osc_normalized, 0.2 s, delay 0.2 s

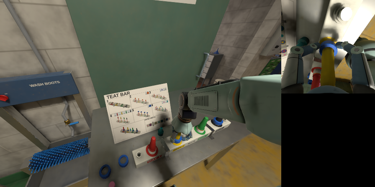R 271 -111 88, 0 0 -100, -98 18 0, 48, tips 0 -31 146, 28 15 147, -28 16 147. Base. Camera 71 179 575, 77 -29 -56, -36 -93 0

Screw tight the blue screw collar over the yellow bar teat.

[-0.004, 0.002, 0.004, -0.001, -0.001, 0.642, 0.21, 0.000, -0.003, 0.000, 0.010, 0.011, -0.001, 0.000, 0.000, 0.000, 0.000, 0.000, 0.000]
